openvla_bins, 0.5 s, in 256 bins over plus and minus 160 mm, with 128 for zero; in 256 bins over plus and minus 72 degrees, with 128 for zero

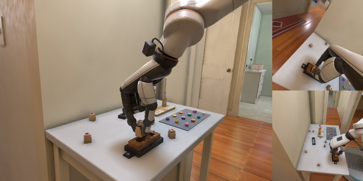R 12 103 508, 7 99 13, -74 -4 68, 7, tips 22 46 177, 22 85 178, 9 63 92, -15 59 82, -31 58 74. Camera 277, 3 -98 -21

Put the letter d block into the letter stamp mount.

128 134 129 126 127 126 0 128 128 128 128 128 128 128 128 128 128 128 128 128 128 128
